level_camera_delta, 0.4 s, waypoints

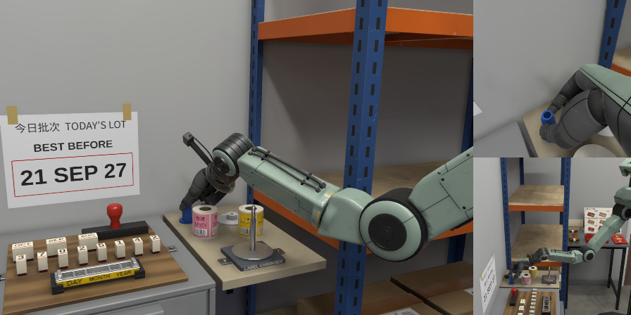R -111 339 1045, -62 75 25, 37 0 93, 8, tips 20 36 148, 21 73 150, 8 52 86, -14 48 76. Base. Camera 1270, 0 21 98, 100 -2 0

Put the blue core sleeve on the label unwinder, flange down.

R509451489500497500492t501515496i502486496m500500493r500501495 B500500500
